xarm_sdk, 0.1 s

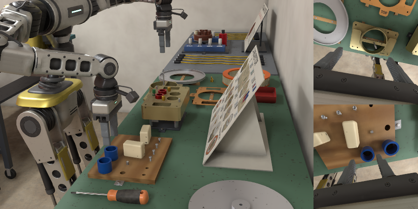R 329 -308 84, 0 0 -100, 2 -100 0, 52. L 354 322 213, 1 0 -100, 2 -100 0, 110. Base. Camera 693 -1163 529, -24 90 -36, 97 24 -4
right.set_servo_cartesian([328.9, -308.1, 83.6, -179.9, -0.1, 0.9])
right.set_gripper_position(400)
left.set_servo_cartesian([354.3, 322.4, 212.9, -180.0, -0.3, 1.1])
left.set_gripper_position(850)
base.move(0.0, 0.0, 0.0)

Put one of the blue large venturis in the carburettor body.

right.set_servo_cartesian([327.8, -312.9, 79.0, -180.1, -0.1, 0.8])
left.set_servo_cartesian([354.6, 322.6, 212.7, -179.9, -0.3, 1.1])
